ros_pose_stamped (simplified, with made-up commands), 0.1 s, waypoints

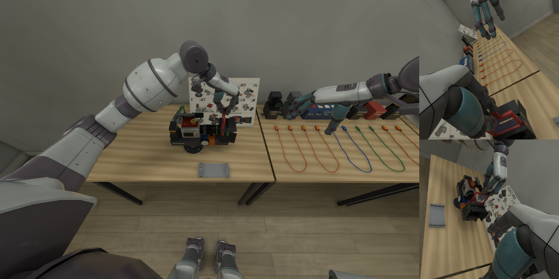R 499 -302 343, 2 0 -100, 50 87 1, 110, tips 21 -8 153, 34 122 156, 9 123 155. L 580 7 290, 2 -2 -100, -24 97 -3, 1, tips 22 -44 153, 34 -64 155, 9 -67 154. Base. Head 8 54. Camera 101 10 718, 58 8 -81, 14 -99 0
right_pose: {position: {x: 0.4993, y: -0.3021, z: 0.3428}, orientation: {x: 0.258, y: 0.966, z: 0.003, w: 0.009}}
right_gripper: {position: 0.1102}
right_thumb: {thumb_x: 0.0210, thumb_y: -0.0077, thumb_z: 0.1532}
right_index: {index_x: 0.0336, index_y: 0.1224, index_z: 0.1559}
right_middle: {middle_x: 0.0092, middle_y: 0.1235, middle_z: 0.1546}
left_pose: {position: {x: 0.5805, y: 0.0069, z: 0.2901}, orientation: {x: -0.123, y: 0.992, z: -0.013, w: 0.008}}
left_gripper: {position: 0.0011}
left_thumb: {thumb_x: 0.0215, thumb_y: -0.0437, thumb_z: 0.1528}
left_index: {index_x: 0.0343, index_y: -0.0638, index_z: 0.1553}
left_middle: {middle_x: 0.0092, middle_y: -0.0667, middle_z: 0.1539}
base: {forward: 0.0000, left: 0.0000, turn_left: 0.000}
head: {pan: 0.142, tilt: 0.945}

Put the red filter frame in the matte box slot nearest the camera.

right_pose: {position: {x: 0.4994, y: -0.3016, z: 0.3431}, orientation: {x: 0.258, y: 0.966, z: 0.003, w: 0.009}}
right_thumb: {thumb_x: 0.0216, thumb_y: -0.0083, thumb_z: 0.1532}
right_index: {index_x: 0.0335, index_y: 0.1279, index_z: 0.1542}
right_middle: {middle_x: 0.0087, middle_y: 0.1234, middle_z: 0.1546}
left_pose: {position: {x: 0.5801, y: 0.0089, z: 0.2508}, orientation: {x: -0.123, y: 0.992, z: -0.012, w: 0.008}}
left_gripper: {position: 0.0000}
left_thumb: {thumb_x: 0.0253, thumb_y: -0.0567, thumb_z: 0.1488}
left_index: {index_x: 0.0322, index_y: -0.0551, index_z: 0.1520}
left_middle: {middle_x: 0.0082, middle_y: -0.0597, middle_z: 0.1499}
base: {forward: -0.0001, left: 0.0000, turn_left: 0.000}
head: {pan: 0.147, tilt: 0.939}
